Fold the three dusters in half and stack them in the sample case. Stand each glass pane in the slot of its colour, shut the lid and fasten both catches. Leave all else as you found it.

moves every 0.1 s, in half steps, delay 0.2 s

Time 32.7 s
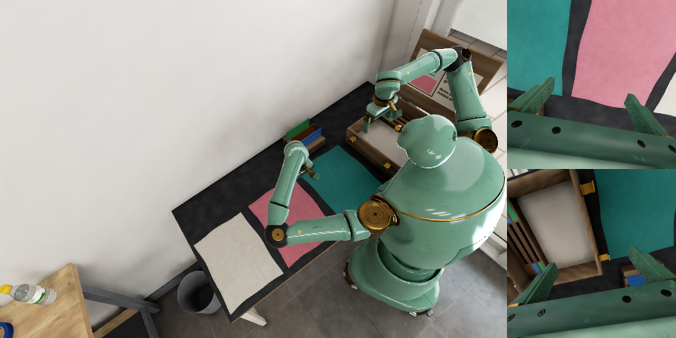C556 R585737444500600499415499447110e651692471 L500760397500600501415500447110e478728332

hold
R501494497 L501494497
R501482497e502484495 L501482497e504476494
R503468497e506468489 L501468497e507456490
R505454496503500501500e508456483 L503454497503500501500e509444491
R503446497e507454482 L503446497e508444494
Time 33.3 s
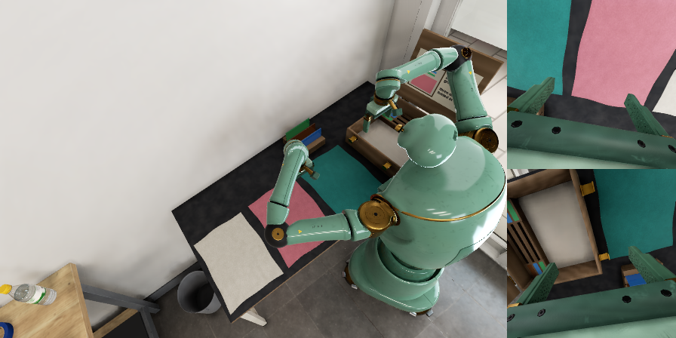C556 R585736444500600499415500447110e651691471 L500759397500600501416500447110e479726332

R500454500e504458485 L502452499e507450497
R500462500e505460487 L500460500e507454497
R502462499e505460487 L500460500e507454497
R501460497e505460487 L502460499e507456497
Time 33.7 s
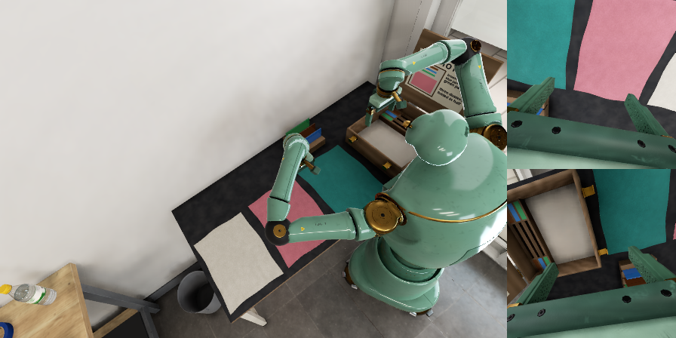C556 R585725443500600500415500447110e653681467 L500748397500600502415501447110e480715330

R500464500e504462489 L502464499e507458497
R500460500e505458487 L500462500e507452497
R500462500e506460489 L500462500e507454497
R500458500e503460488 L502458499e507454497
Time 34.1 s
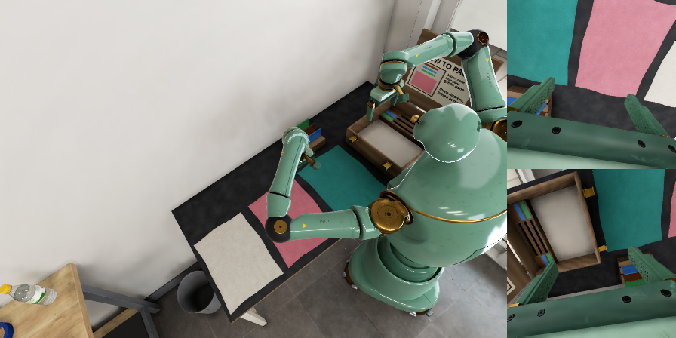C556 R585717443500600500415500447110e654673464 L500740397500600502416501447110e482706329

R500462500e504460489 L500462500e507456497
R500460500e504458489 L500460500e507452497
R501464502e504458489 L500464500498500501500e507450497
R501474502e501466493 L500474500e505458498
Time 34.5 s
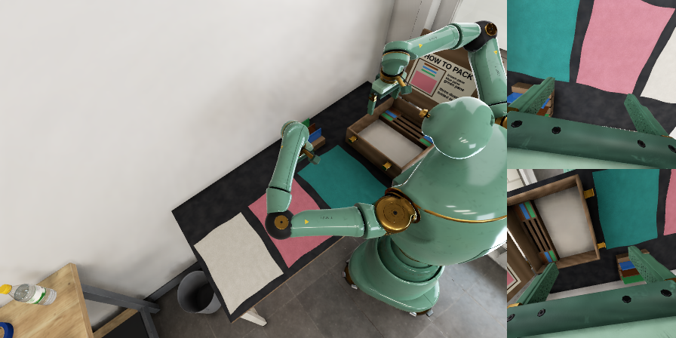C556 R585708443500600500415500447110e655664462 L500731397500600502416501447110e484696329

R501488502497500499500e501482497 L500488500e504476498
R498498501
R498500501500500500500
hold
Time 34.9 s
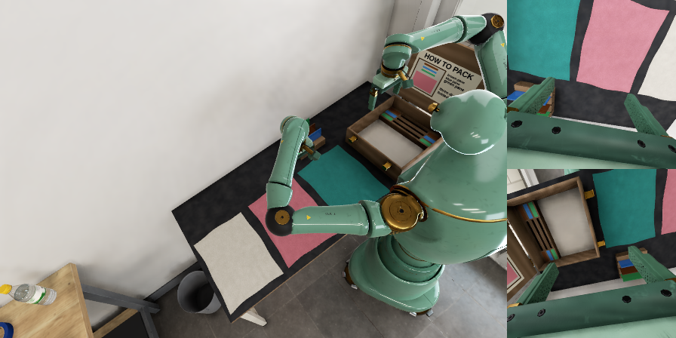C556 R585704444500600499415499447110e655657460 L500727397500600501415500447110e485687328

hold
hold
Re500500500 L500498500e501488497
Le506472493
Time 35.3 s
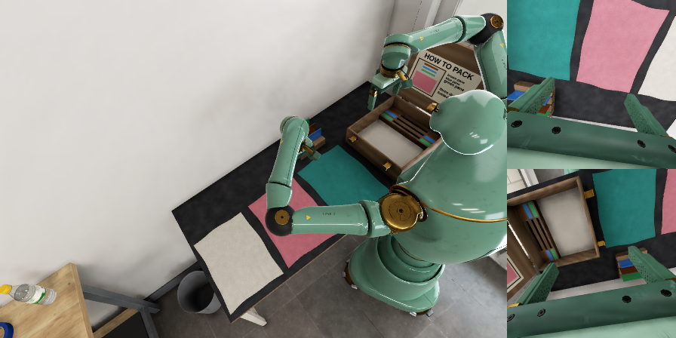C556 R585704444500600499415500447110e655657460 L500727397500600501415500447110e485687328

Le508462492
Le508462494
L499496498500500500500e509460491
Le511462495
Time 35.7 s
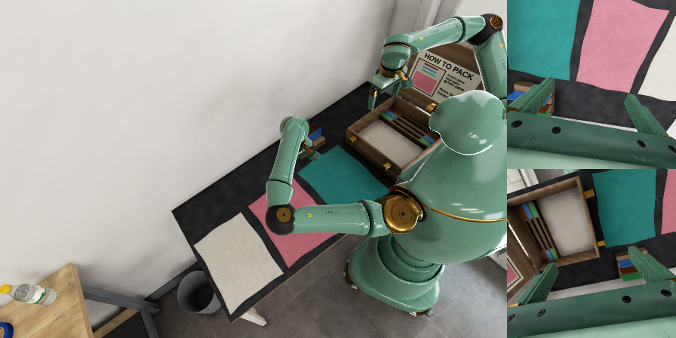C556 R585704444500600499415500447110e655658460 L500727397500600501415500447110e486683327

Le513460494
Le514460496
L501498497
hold
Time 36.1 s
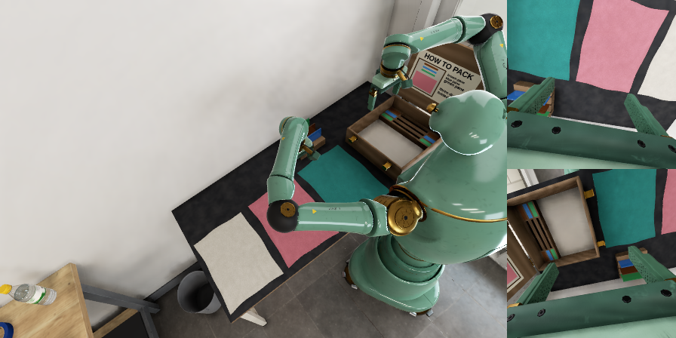C556 R585704444500600499415500447110e655658460 L500727397500600501415500447110e488675326

hold
hold
R502500499
R502500499500500500494 L502498499500500500494
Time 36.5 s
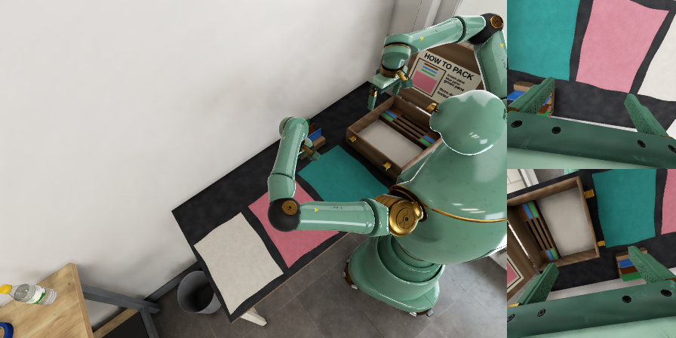C556 R585704444500600499415500447110e655657460 L500727397500600501415501447110e489672326

R499504498500504500500 L503502501500504500500
R497512497500510500494 L507508501500510500494
R495524494500518500500 L512516501500518500500
R492534492500524500494 L517522503500524500494
